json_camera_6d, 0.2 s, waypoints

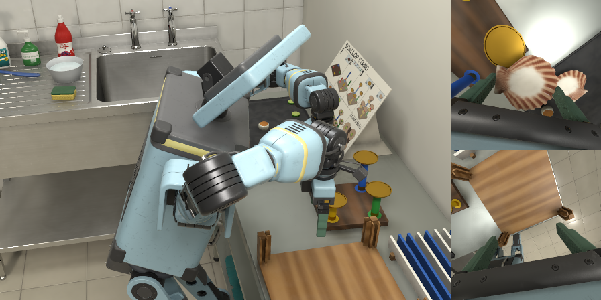R 217 152 1399, 1 84 55, -2 55 -83, 110. L 301 24 1924, 1 83 55, -74 -37 57, 105. Base. Camera 2092, -1 -83 -55
{"right": {"position": [0.217, 0.152, 1.399], "rotation": [1.000, 0.000, -0.026, -0.022, 0.550, -0.835], "gripper": 0.110}, "left": {"position": [0.301, 0.024, 1.924], "rotation": [-0.677, 0.413, -0.610, -0.736, -0.368, 0.568], "gripper": 0.105}, "base": [0.000, 0.000, 0.000]}

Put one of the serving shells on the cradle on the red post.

{"right": {"position": [0.217, 0.152, 1.399], "rotation": [1.000, 0.000, -0.026, -0.022, 0.551, -0.834], "gripper": 0.110}, "left": {"position": [0.306, 0.043, 1.898], "rotation": [-0.624, 0.435, -0.649, -0.781, -0.331, 0.529], "gripper": 0.099}, "base": [0.000, 0.000, 0.000]}
